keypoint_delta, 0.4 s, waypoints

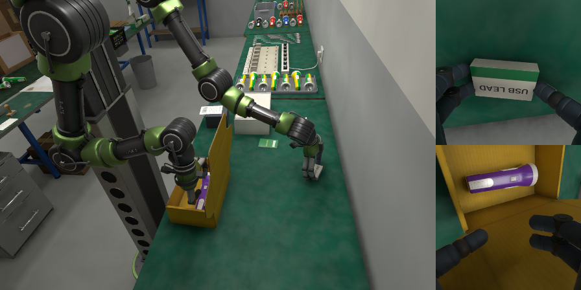R -119 613 574, 15 86 49, 20 -51 84, 43, tips 0 -30 129, 12 30 131, -12 30 130. L 304 778 755, 18 97 -15, 58 2 81, 68, tips 0 36 136, 12 -52 145, -12 -45 144. Base. Camera 796, -7 63 78, 99 11 0

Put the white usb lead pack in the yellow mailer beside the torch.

R502500500498503495500498503t500500500i500500500m500500500 L499458499493499490515503518t500494499i500509502m500513499 B500500500
